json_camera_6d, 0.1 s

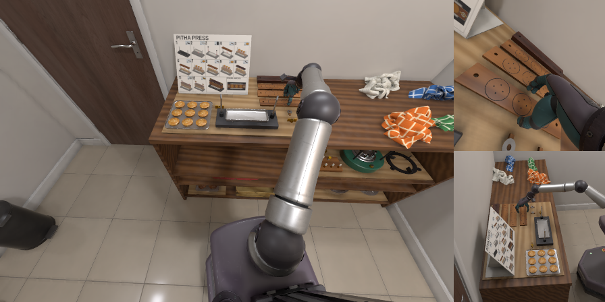R 339 -293 919, 0 60 80, 4 -80 60, 64, tips 15 8 125, 24 87 125, 6 87 125, -10 40 66, -22 39 60. Base. Camera 600, 0 -61 -80
{"arm": {"position": [0.339, -0.293, 0.919], "rotation": [-0.999, -0.034, 0.021, 0.040, -0.801, 0.597], "gripper": 0.064, "thumb": [0.015, 0.008, 0.125], "index": [0.024, 0.087, 0.125], "middle": [0.006, 0.087, 0.125], "ring": [-0.010, 0.040, 0.066], "little": [-0.022, 0.039, 0.060]}, "base": [0.000, 0.000, 0.000]}

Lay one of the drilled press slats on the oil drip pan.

{"arm": {"position": [0.340, -0.294, 0.919], "rotation": [-0.999, -0.034, 0.022, 0.041, -0.804, 0.593], "gripper": 0.066, "thumb": [0.015, 0.006, 0.125], "index": [0.024, 0.087, 0.125], "middle": [0.006, 0.088, 0.125], "ring": [-0.010, 0.040, 0.067], "little": [-0.021, 0.039, 0.059]}, "base": [0.000, 0.000, 0.000]}
